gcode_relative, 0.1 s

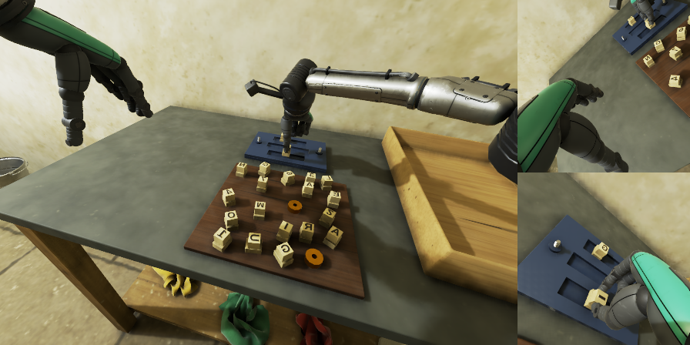R 759 -206 50, -1 -3 -100, 90 -43 0, 7, tips 15 30 124, 16 59 125, 7 45 63, -10 43 56, -22 42 51. L 581 139 195, 0 0 -100, -88 48 1, 96, tips 15 12 123, 21 -106 124, 4 -106 125, -13 -107 122, -28 -104 102. Base. Head -10 14. Camera 262 -17 325, 79 -18 -59, -17 -98 7

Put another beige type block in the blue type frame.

T1 G91 G1 X-0.5 Y0.0 Z-3.9 A0.0 B0.0 C0.0 S0.0
